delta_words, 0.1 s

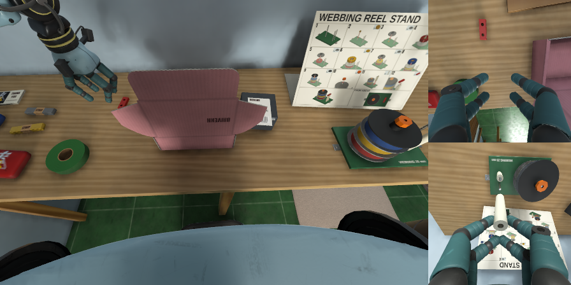R 649 229 326, -4 97 26, -100 -2 -8, 14, tips 19 -14 131, 19 17 131, -19 5 128, -19 -6 128. L -312 347 356, 0 100 0, 100 0 -8, 36, tips 18 26 131, 19 -26 131, -19 -26 131, -19 26 131. Base. Camera 1326, 0 87 50, 100 0 0

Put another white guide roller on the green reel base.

R down 15 tipaway 0 close 14t500515494i501471485m500485491r500515492 L down 14 open 1t500500500i500500500m500499500r500501500 B500500500
